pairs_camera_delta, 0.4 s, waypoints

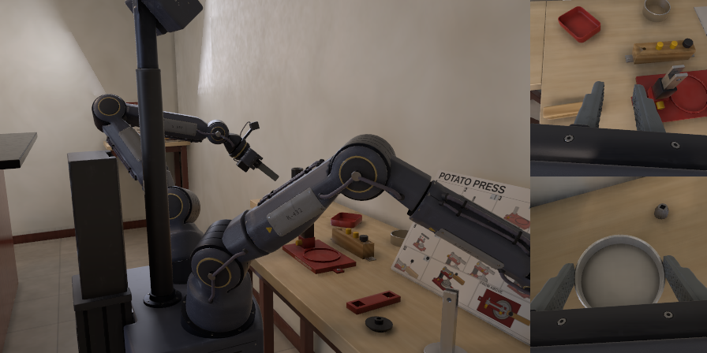R 593 274 734, 77 59 25, 17 19 -97, 96. L 25 -4 1446, 76 59 28, 21 19 -96, 31. Base. Camera 500, -2 -98 -20

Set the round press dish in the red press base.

R: position x=-82 y=-86 z=+44 rotation rx=-0.3 ry=-14.4 rz=-2.8 grip=-10 | L: position x=-1 y=+0 z=+0 rotation rx=+0.0 ry=+0.0 rz=-0.1 | base forward=+0 left=+0 turn_left=+0.0
